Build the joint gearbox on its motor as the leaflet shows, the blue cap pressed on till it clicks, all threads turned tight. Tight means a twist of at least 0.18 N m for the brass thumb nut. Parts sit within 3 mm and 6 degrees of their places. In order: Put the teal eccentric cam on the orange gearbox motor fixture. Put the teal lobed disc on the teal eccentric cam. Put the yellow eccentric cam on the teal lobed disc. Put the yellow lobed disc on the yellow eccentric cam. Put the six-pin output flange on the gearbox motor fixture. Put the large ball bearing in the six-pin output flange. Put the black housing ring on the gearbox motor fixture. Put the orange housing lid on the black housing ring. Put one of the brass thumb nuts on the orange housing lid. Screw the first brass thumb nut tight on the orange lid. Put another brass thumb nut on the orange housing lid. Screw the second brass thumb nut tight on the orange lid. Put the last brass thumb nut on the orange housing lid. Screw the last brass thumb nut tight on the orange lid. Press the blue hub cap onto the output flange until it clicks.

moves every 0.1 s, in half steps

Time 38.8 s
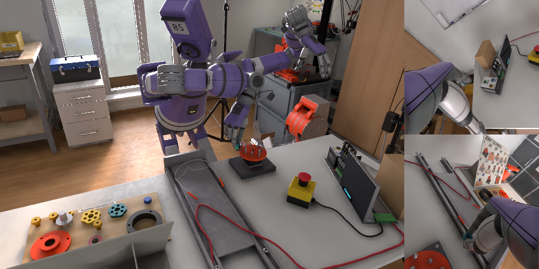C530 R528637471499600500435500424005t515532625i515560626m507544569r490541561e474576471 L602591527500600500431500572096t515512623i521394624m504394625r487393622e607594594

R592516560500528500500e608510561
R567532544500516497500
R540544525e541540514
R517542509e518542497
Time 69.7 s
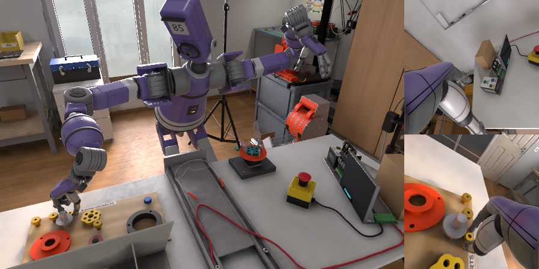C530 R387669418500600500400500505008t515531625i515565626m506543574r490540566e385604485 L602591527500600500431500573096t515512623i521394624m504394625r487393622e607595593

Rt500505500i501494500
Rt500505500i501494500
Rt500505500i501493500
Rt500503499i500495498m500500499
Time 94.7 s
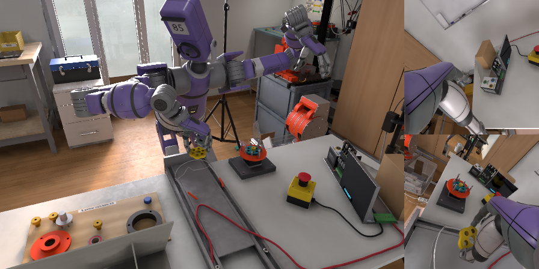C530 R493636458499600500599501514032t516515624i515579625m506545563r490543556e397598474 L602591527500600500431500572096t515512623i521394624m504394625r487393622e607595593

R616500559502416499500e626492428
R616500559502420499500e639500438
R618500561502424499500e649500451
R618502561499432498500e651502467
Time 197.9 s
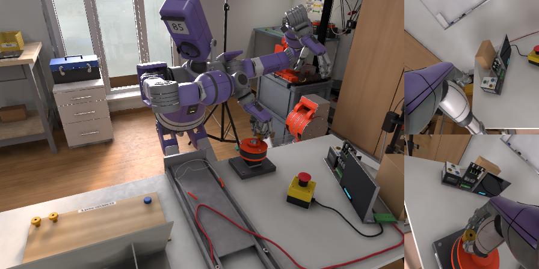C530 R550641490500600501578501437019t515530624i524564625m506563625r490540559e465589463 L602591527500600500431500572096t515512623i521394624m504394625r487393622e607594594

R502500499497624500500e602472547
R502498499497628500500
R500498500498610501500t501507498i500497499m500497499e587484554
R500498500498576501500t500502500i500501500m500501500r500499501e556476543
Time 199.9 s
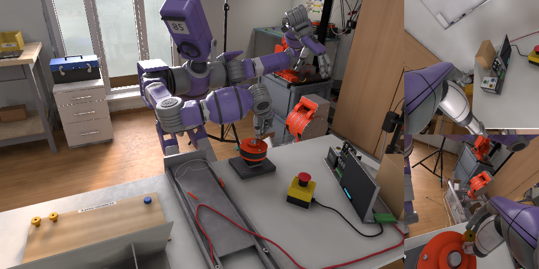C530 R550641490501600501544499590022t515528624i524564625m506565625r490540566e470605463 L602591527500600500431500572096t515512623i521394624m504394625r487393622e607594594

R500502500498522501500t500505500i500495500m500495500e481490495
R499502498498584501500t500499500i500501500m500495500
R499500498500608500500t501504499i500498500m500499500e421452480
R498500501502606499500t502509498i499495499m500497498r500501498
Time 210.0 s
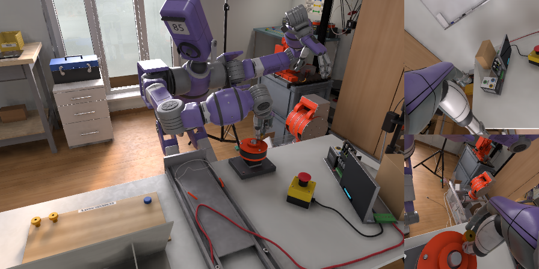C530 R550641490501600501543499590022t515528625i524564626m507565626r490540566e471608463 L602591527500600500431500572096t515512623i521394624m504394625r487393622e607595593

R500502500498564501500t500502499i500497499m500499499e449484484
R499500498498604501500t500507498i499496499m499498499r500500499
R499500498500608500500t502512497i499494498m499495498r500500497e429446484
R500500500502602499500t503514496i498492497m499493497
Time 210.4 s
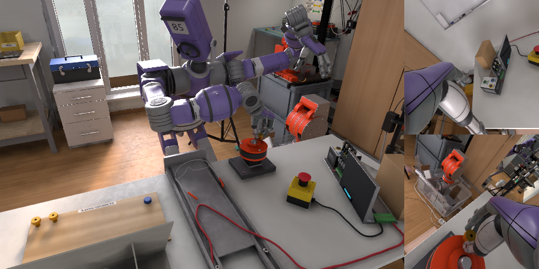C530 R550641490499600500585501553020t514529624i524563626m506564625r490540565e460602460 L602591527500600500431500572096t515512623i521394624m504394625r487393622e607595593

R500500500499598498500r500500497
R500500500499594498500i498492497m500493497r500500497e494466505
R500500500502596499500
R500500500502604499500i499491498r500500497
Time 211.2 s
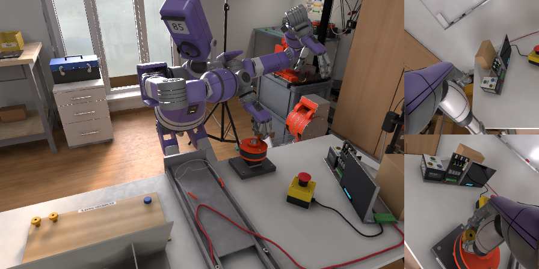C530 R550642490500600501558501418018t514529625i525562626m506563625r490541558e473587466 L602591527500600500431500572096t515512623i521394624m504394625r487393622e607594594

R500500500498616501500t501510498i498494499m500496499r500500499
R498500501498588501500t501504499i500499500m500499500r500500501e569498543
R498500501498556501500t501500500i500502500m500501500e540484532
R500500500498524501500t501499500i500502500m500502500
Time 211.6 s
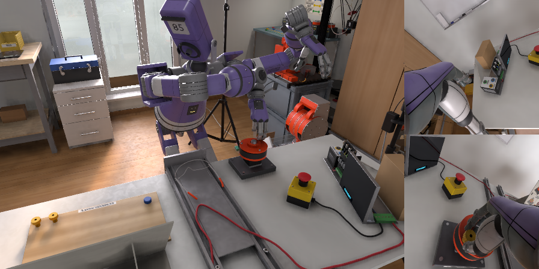C530 R550641490500600500497500400020t514528625i525563626m506564625r490541558e488585475 L602591527500600500431500572096t515512623i521394624m504394625r487393622e607595593

R500500500t501499500i500503500m500502500
Rt501498500i500503500m500503500
Rt501497500i500504500m500504500
Rm500502500
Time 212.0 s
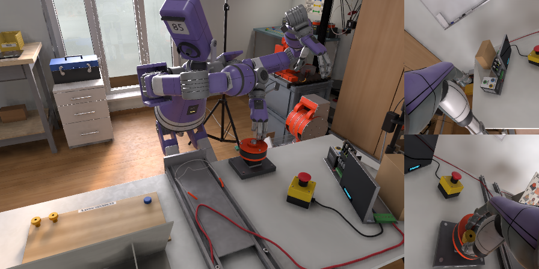C530 R550641490500600500494500400026t515525625i525567626m506567625r490541559e489584476 L602591527500600500431500573096t515512623i521394624m504394625r487393622e607594593

Ri500503500m500501500r500499502
R500500500500486500500t500500499m500501500r500499504
R500500500500442500500i499501500r500499505
R500500500501400502500r500500505e423496453
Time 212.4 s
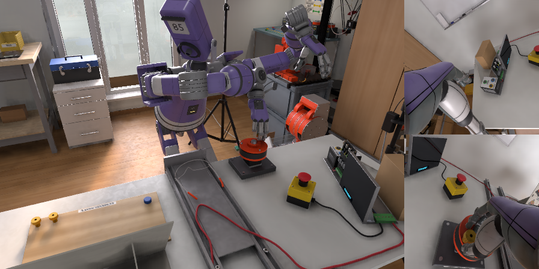C530 R550642490500600500511500401030t515524624i524570626m506569625r490540562e485584474 L602591527500600500431500572096t515512623i521394624m504394625r487393622e607594594

R499500498501378502500i499499499
R499500498502374499500r500500502e394516448
R498500501502376499500
R498500501502382499500e412526467
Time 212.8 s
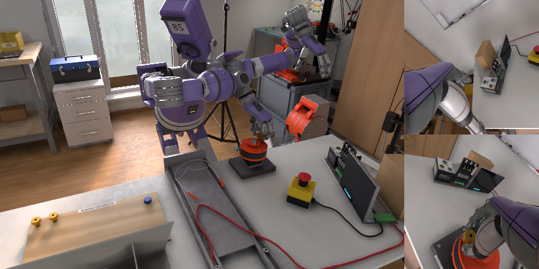C530 R550642490499600500583501445029t515524624i524568625m506569625r490540566e465587464 L602591527500600500431500573096t515512623i521394624m504394625r487393622e607595594

R500498500502392499500
R500498497502400499500
R500500497502404499500
R502500499502408499500
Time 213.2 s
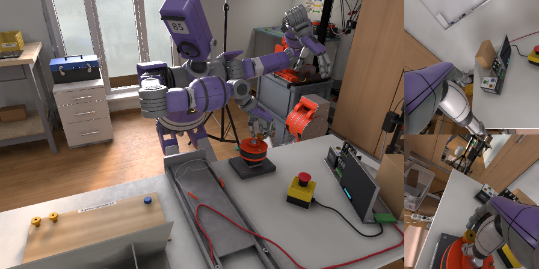C530 R550641490499600499599501514029t515524624i524568625m506569625r490540566e456594460 L602591527500600500431500573096t515512623i521394624m504394625r487393622e607594594

R502500499502406499500e523568497
R502500499502398499500
R502502499500390500500m500499500
R501500502500402500500t500505500i500495500m500495500
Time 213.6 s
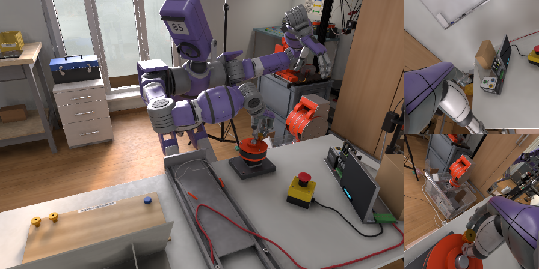C530 R550641490500600500565500576029t515524624i524568625m506569625r490540566e465606461 L602591526500600500431500573096t515512623i521394624m504394625r487393622e607594593

R500500503500430500500t500510500i500491500
R500500500498494501500i500496500m500495500
R500500500498564501500t500498500i500501500m500495500e449484484
R499500498500604500500t501503499i500499499m500498499
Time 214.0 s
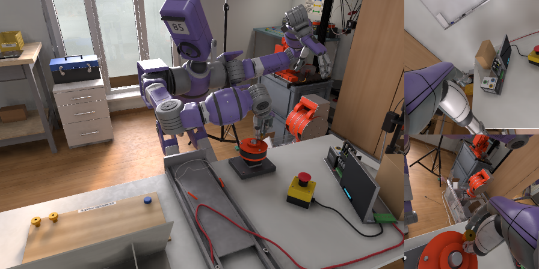C530 R550641490500600499558501581021t514528625i524565626m506564626r490540566e467606462 L602591527500600500431500573096t515512623i521394624m504394625r487393622e607594594

R498500501502610499500t502508498i499494499m500496498r500500498e427442483
R500500500502602499500t502513496i499492498m500494496r500500497
R500500500500598500500
R500500500500596500500t501512497i499493498m500493498r500500497e494468505
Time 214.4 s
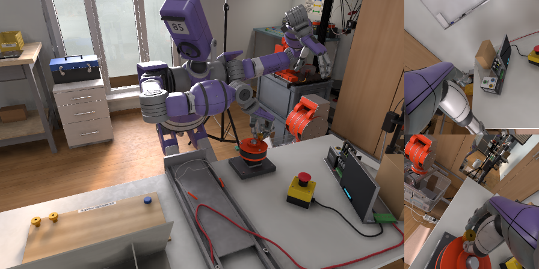C530 R550642490499600500598501520019t515529624i524563625m506564625r490540563e457595460 L602591527500600500431500573096t515512623i521394624m504394625r487393622e607594594

R500500500499596498500r500500497
R500500500499602498500
R500500500499608498500t502512497r500500497
R500500500500616500500
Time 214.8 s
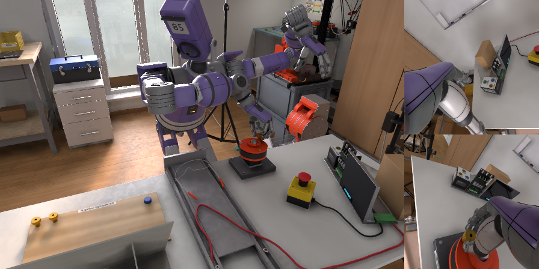C530 R550642490499600500587501451019t514530624i524563625m507563625r490540560e464589462 L602591527500600500431500572096t515512623i521394624m504394625r487393622e607594594

R500500500500624500500e600472544
R500500500500628500500r500501498
R500500500498618501500t501509498i499495499m499496498
R500500500498588501500t500503500i500499500m500499500r500500501e569496543
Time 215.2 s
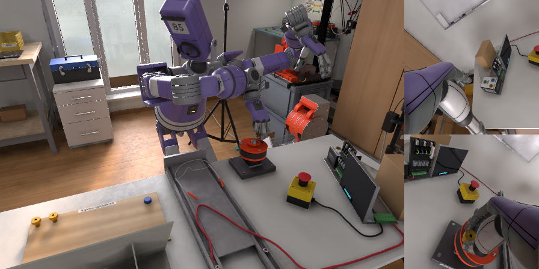C530 R550641490500600501519501402019t514529624i524563625m507563625r490541557e483587472 L602591527500600500431500572096t515512623i521394624m504394625r487393622e607594594

R500500500498544501500t500500499i500501500m500501500e534486527
R500500500500470500500t501499500i500502500m501502500r500499501
R500502500500410500500t501499500i500503500m500502500e432490461
R499500498500380500500t501498500i500503500m500503500
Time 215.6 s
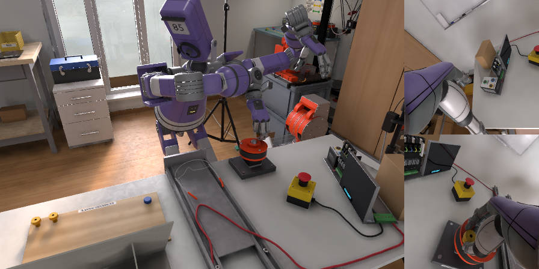C530 R550642490500600500528500404023t515527624i524565625m507565626r490540559e482584471 L602591527500600500431500573096t515512623i521394624m504394625r487393622e607595593

R497500500500372500500t500497500i500503500m500503500e393516446
R498500501502374499500
R498500501502378499500t500499500i500502500m500502500r500500502e409536464
R500498500502388499500r500500505
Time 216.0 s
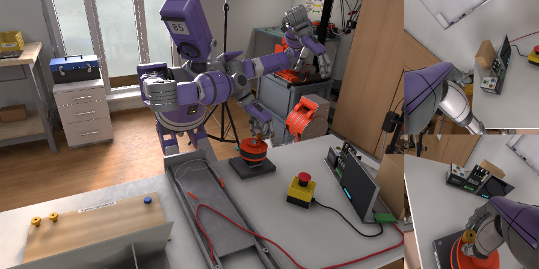C530 R550642490499600500592501461029t514524624i524568625m507568626r490540559e462589462 L602591527500600500431500573096t515512623i521394624m504394625r487393622e607595593

R502498499502398499500r500500505
R502500499502402499500r500500505
R502500499502402499500i499500500
R502500499502404499500r500500502e523540500
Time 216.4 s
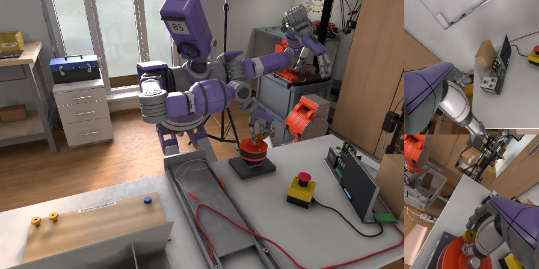C530 R550642490499600499595501531029t514524624i524569625m507569626r490540565e457598460 L602591527500600500431500573096t515512623i521394624m504394625r487393622e607594594

R502500499503396500500
R502500499500388500500t500501500i500499500m500498500
R501500502502404499500t500505500i500495500m500494500e570526519
R500500503502436499500
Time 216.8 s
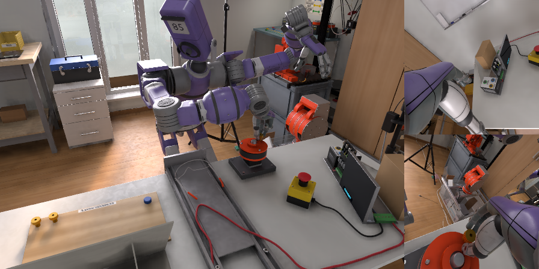C530 R550642490500600500551500586026t515526624i524567625m507567626r490540566e469605462 L602591526500600500431500572096t515512623i521394624m504394625r487393622e607594594

R500500500500500500500t500504500i500495500m500494500
R500502500498570501500t500499500i500494500m500499500e447480483
R499502498498606501500t500504499i500498499m500498499
R497500500500606500500t502509498i499496499m499495498r500501498e430438488
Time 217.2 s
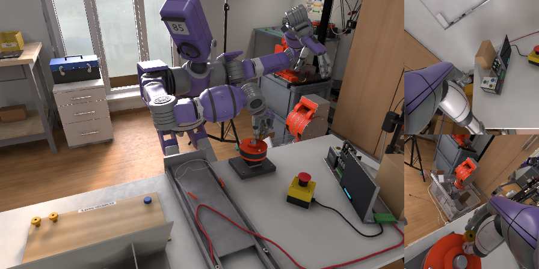C530 R550642490499600499575501567021t514527624i524563626m507565626r490540566e462601460 L602591527500600500431500573096t515512623i521394624m504394625r487393622e607595593

R499500498502598499500t502513497i499495498m499492497r500500497
R500500500500594497500i499494498
R500500500500594497500t501512497i499492498m500491497r500500497
R500500500500596500500r500500497e515480506
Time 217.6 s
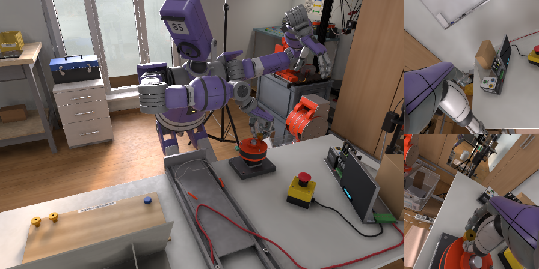C530 R550642490500600500600500505019t515530624i524563625m506564626r490540563e456588461 L602591527500600500431500573096t515512623i521394624m504394625r487393622e607594594

R500500500500606500500i499493498m500492497e545516506
R502500499500618500500r500500497
R500500500499622498500
R500500500499626498500e601460549
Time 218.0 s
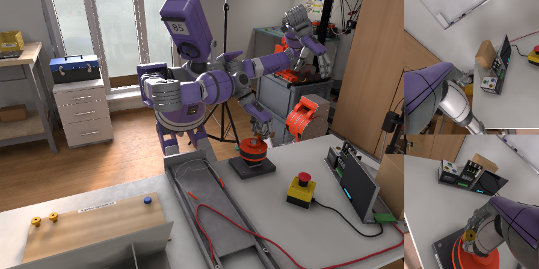C530 R550642490500600501574501433019t515529624i525562625m507563626r490540559e469588464 L602591527500600500431500573096t515512623i521394624m504394625r487393622e607595593

R499500498500628500500t500512497i498494498r500501498
R499500498498616501500t500508498i499496499m500495498e595484558
R500500500498584501500t500502500i500499500m500499500r500500501
R500498500498536501500t501500500i500501500m500501500
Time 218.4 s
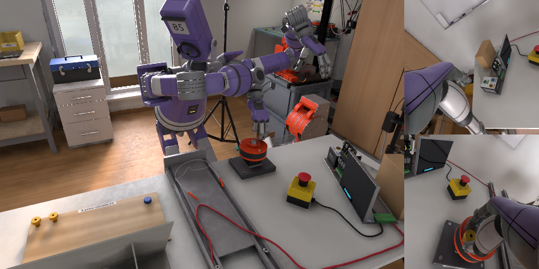C530 R550642490500600500504500400020t514528624i524562625m507564626r490541557e487584474 L602591527500600500431500572096t515512623i521394624m504394625r487393622e607595593

R499500498500464500500t501499500i500502500m500502500r500499501
R499500498500404500500t501499500i500503500m500502500e430496458
R497500500500378500500t500498500i500503500m500503500
R498500501500374500500t499497500i500504500m500504500e397518448
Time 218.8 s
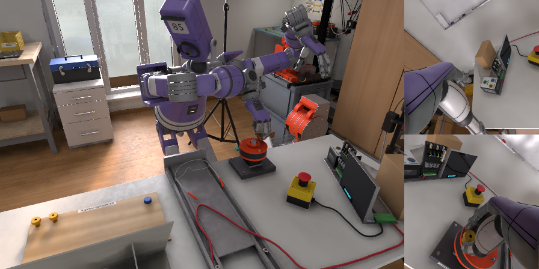C530 R550642490499600500551500414025t515526625i524565626m507566626r490540558e476584468 L602591527500600500431500573096t515512623i521394624m504394625r487393622e607594594

R498502501502374499500
R500500500502378499500t500499500r500500503e409524467
R500498500500390497500r500500505
R500496500500398497500r500500505
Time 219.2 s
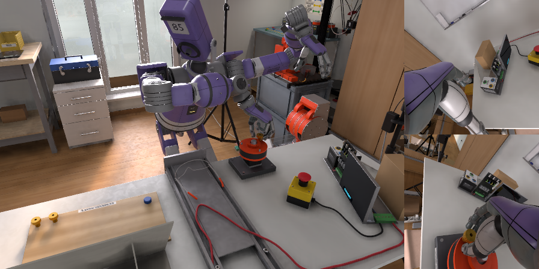C530 R550642490499600500598501480030t515524625i524568625m507569626r490540561e459589461 L602591527500600500431500573096t515512623i521394624m504394625r487393622e607594594

R500498500502404499500m500500499r500500504
R502500499502408499500i499500500r500500503
R502500499502406499500e523568497
R502500499502398499500
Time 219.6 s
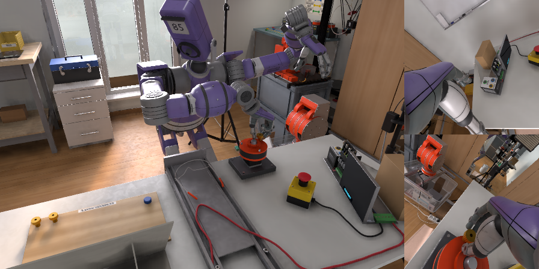C530 R550642490499600499589501546029t515524625i524568625m507569625r490540566e459600460 L602591527500600500431500573096t515512623i521394624m504394625r487393622e607594594

R502500499502390499500t500502500i500499500
R501500502502404499500t500507500i500495500m500494500
R501500502500432500500i500495500m500490500
R500500500498462501500t500506500i500495500m500495500
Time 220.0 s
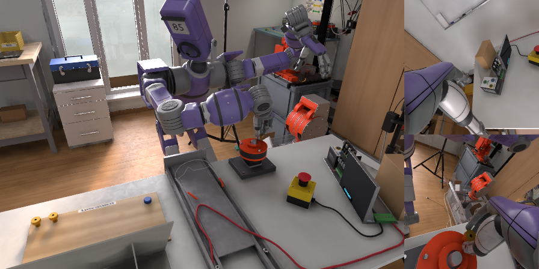C530 R550642490500600501542499591022t515528625i524565626m507565626r490540566e471608463 L602591527500600500431500572096t515512623i521394624m504394625r487393622e607594594

R500500500498484501500t500502499m499499500
Rt500507498i500497499m499498499
Rt500512496i499495498m499495497r500500497
Rm500495498
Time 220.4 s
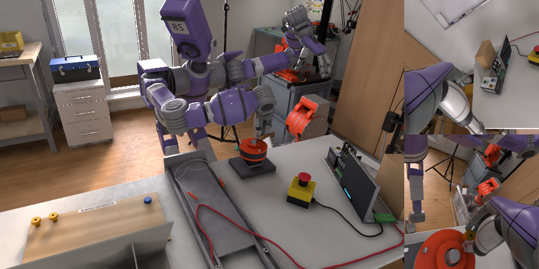C530 R550642490500600500536500593019t516529624i524564625m506564625r490540564e473608464 L602591527500600500431500573096t515512623i521394624m504394625r487393622e607594594

R500500500500502500500t500511497r500500497
R500500500499532498500t500515496i499493498m500493498r500500497
R500500500499572498500t501517495m500492497e437486478
R500500500500598500500i499492498r500500497
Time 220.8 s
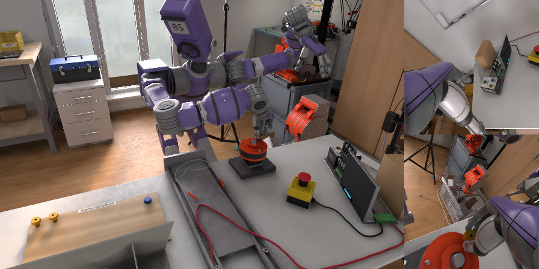C530 R550642490500600499564501576019t515530624i524563625m506564625r490540561e467607462 L602591527500600500431500573096t515512623i521394624m504394625r487393622e607594594

R500500500500608500500t501520493i499491497m500491496r500501497
R500500500502604499500t502522493i498490497m500490496e451448492
R500500500502600499500t502523492i498489496m499489495r500501498
R500500500502598499500r500501498
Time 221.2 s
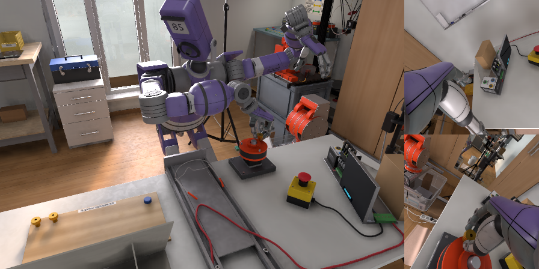C530 R550642490499600500599501514018t515531624i524563625m506564625r490541558e457597460 L602591527500600500431500573096t515512623i521394624m504394625r487393622e607594594

R502500499502594499500
R502500499500586500500r500501499
R502500499500580500500
R502500499500572500500e547472519
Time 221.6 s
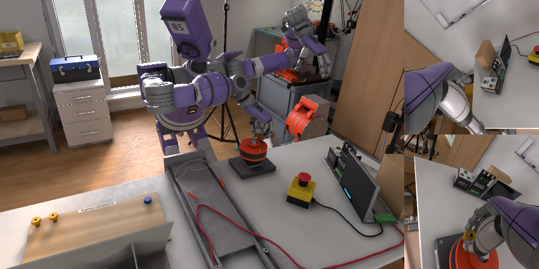C530 R550642490500600500590500456018t515530624i524563625m505563625r490542556e461590462 L602591527500600500431500572096t515512623i521394624m504394625r487393622e607594594

R500500497499572498500
R500500497500568500500
R500500497500566500500
R500500497500564500500e554484527
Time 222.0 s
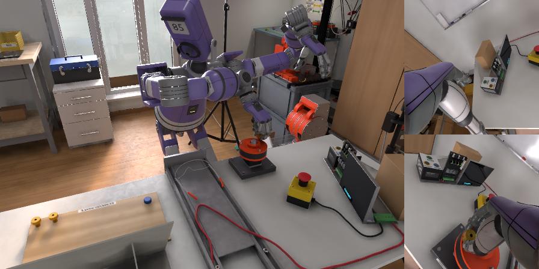C530 R550642490500600500559500419018t515530624i524563625m505563624r490543556e472586466 L602591527500600500431500572096t515512623i521394624m504394625r487393622e607595593

R500500497498564501500
R499500498498562501500
R499500498500560500500
R499500498501550502500
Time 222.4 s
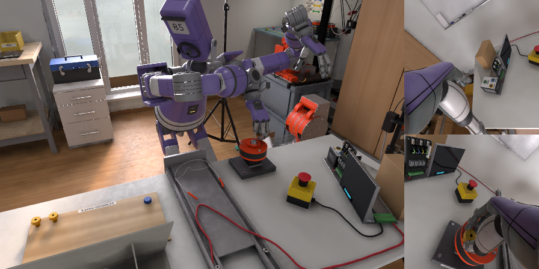C530 R550642490501600500520500402018t514530624i524562625m505563624r490543556e482585472 L602591527500600500431500572096t515512623i521394624m504394625r487393622e607594593

R499500498501536502500
R499500498500524500500e518496514
R499500498500520500500
R499500498501520502500t505523492m500491497r500501499
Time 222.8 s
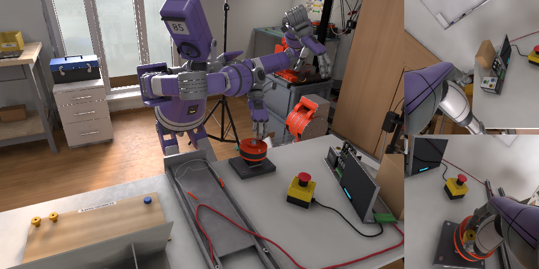C530 R550642490501600499502499400017t513530624i524562625m505563625r490543556e487584475 L602591527500600500431500572096t515512623i521394624m504394625r487393622e607595593

R499500498501520502500
R499500498501514502500
hold
hold
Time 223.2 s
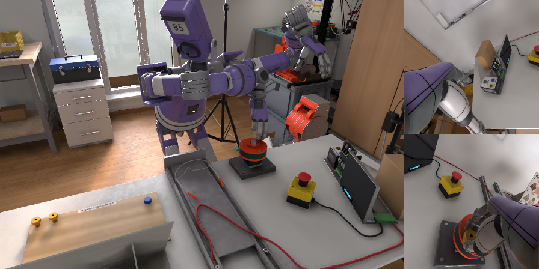C530 R550642490500600500494500400018t513530624i524562625m506563625r490543555e489585476 L602591527500600500431500573096t515512623i521394624m504394625r487393622e607595593

R500500500500500500500
hold
hold
Rt506523492i497489497m500490496
R499500498t505519494i498491497m500492496
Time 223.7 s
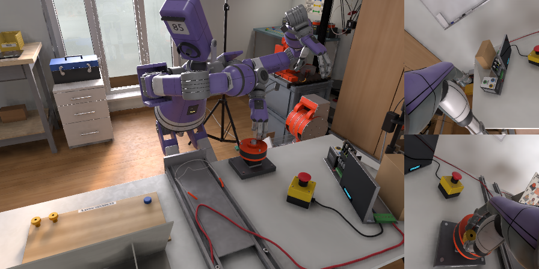C530 R550642490500600499494499400018t513530624i524562625m506563625r490543555e489585476 L602591527500600500431500573096t515512623i521394624m504394625r487393622e607595593

Rt502507498i499497499m500497499
R498500497503494500500t500499500i501500500m500501500
R499500498503456500500t500499500i500501500
R499500498501410502500t500499500i500502500m500502500
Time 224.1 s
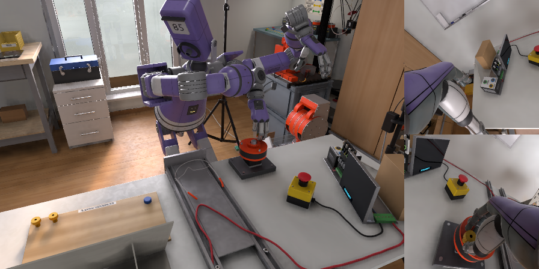C530 R550642490500600500514500401022t514527625i524563625m506564625r490543555e486585474 L602591527500600500431500573096t515512623i521394624m504394625r487393622e607595593

R497502500501382502500t500499500i500503500m500503500e404502445
R498502501501374502500t500496499i500505500m500505500r500499501
R498500501502374499500r500498505e395526452
R498500501502380499500t501504500i499499500m501499500r500497511
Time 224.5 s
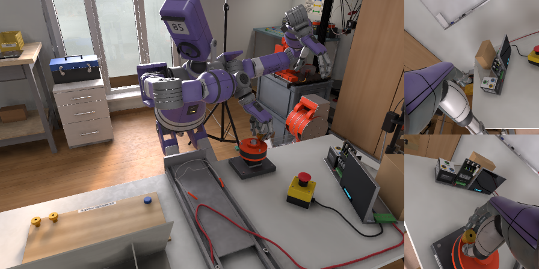C530 R550642490499600499585500447030t514524624i524568625m506569625r490542558e467587464 L602591527500600500431500573096t515512623i521394624m504394625r487393622e607594594

R500500500502416499500t501505500i499496500m501496500r500498509
Rt501510500
R501498502502492499500t501505500i500501500m500495500
Rt501499500m500495500
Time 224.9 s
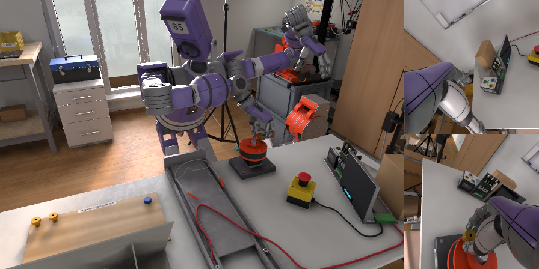C530 R550642490500600500596500470022t514529625i524566625m507565626r490540566e460591461 L602591527500600500431500573096t515512623i521394624m504394625r487393622e607594594

R500500500t501501500i501500500m499500500
Rt501509497i500495499m499497498r500500499
Rt501518495i499492498m499494497r500500497
R500500500500512500500t502519494i498492498m500493497
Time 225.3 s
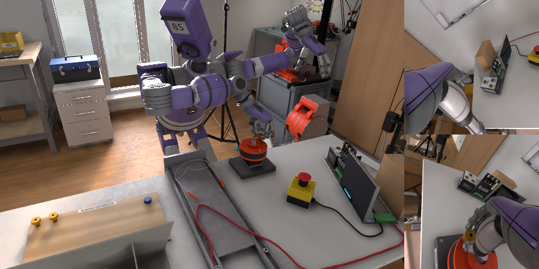C530 R550642490500600500595500470019t514530624i524564625m506564625r490540564e460591461 L602591527500600500431500573096t515512623i521394624m504394625r487393622e607594594

R502500499500526500500t502521494i498491498m500491497r500500497
R502498499500536500500t503522493i498490497m500490496r500500497e522484508
R502498499500538500500t503525491i499489496m500489495
R502500499500538500500t505528489i498488496m500488494r500500497
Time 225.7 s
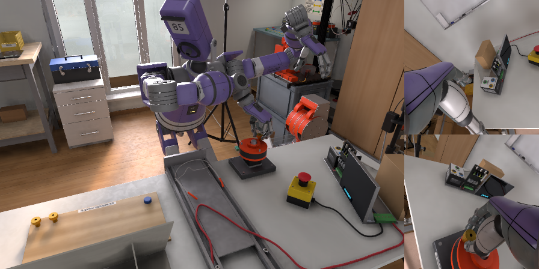C530 R550642490500600500585500448017t511531624i524563625m506563625r490540561e463589463 L602591527500600500431500572096t515512623i521394624m504394625r487393622e607594594

R502500499500538500500t507530488i498487496m499487494r500501497
R502498499500538500500
R500498497498538501500t509530488m499486494r500501498e532484516
R500500497498540501500r500501498
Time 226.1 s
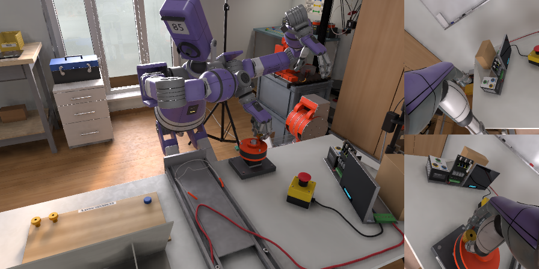C530 R550642490500600500568500427017t510531624i525562625m506563625r490542557e470587465 L602591527500600500431500572096t515512623i521394624m504394625r487393622e607594594

R500500497498540501500
R500498497500540500500t510530487r500501499
R499500498500538500500
R499500498500530500500t512530488
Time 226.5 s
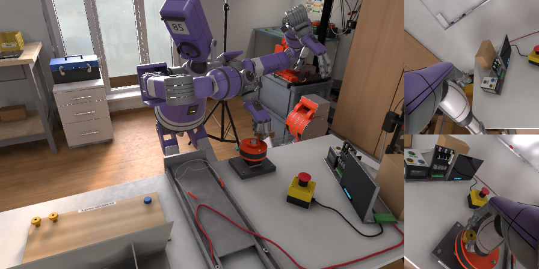C530 R550642490500600500547500411016t510532624i525562625m506563625r490543556e476586468 L602591527500600500431500572096t515512623i521394624m504394625r487393622e607595593

R500498497498522501500e516488511
R500498497498516501500
R500500497500514500500
R500500497500514500500t513530487i497488495
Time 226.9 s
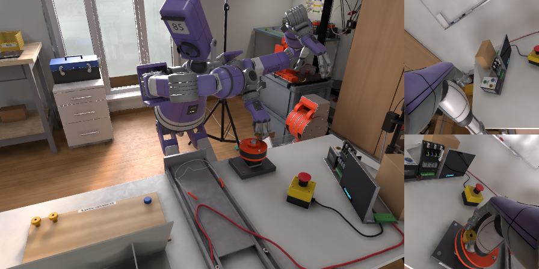C530 R550642490500600500537500407016t510531624i525562625m506563625r490543556e479584470 L602591527500600500431500573096t515512623i521394624m504394625r487393622e607594594

R499500498500514500500
R500500497500514500500
R500500500500498500500
Rt514530487
